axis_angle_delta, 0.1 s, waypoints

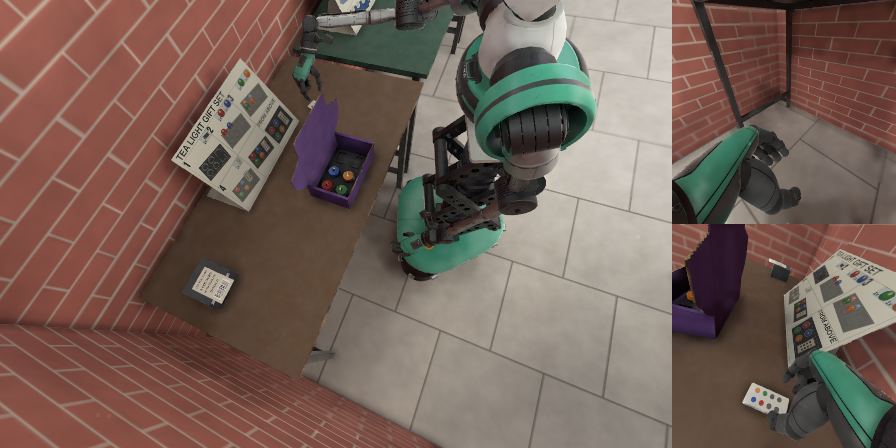R 571 -255 898, -20 15 -97, 64 77 -1, 28, tips 15 17 124, 15 76 125, 6 44 74, -10 40 66, -21 39 59. L 236 198 520, 36 -44 -82, -77 -64 1, 46, tips 15 -16 125, 21 -77 125, 4 -77 125, -12 -78 122, -27 -80 109. Base. Camera 296 632 1784, 16 -36 -92, -99 -7 -14

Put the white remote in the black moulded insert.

right position: 0.1 0.0 0.0; rotation: -0.53 -0.76 -0.38 0.6; gripper: 2.8; thumb: 0.0 0.0 0.0; index: 0.1 -0.1 0.0; middle: 0.0 0.0 0.0; ring: 0.0 0.0 0.0; little: 0.0 0.0 0.0
left position: 0.0 0.0 0.0; rotation: -0.61 0.71 0.36 0.4; gripper: 4.6; thumb: 0.0 0.0 0.0; index: 0.0 0.0 0.0; middle: 0.0 0.0 0.0; ring: 0.0 0.0 0.0
base: 0.0 0.0 0.0
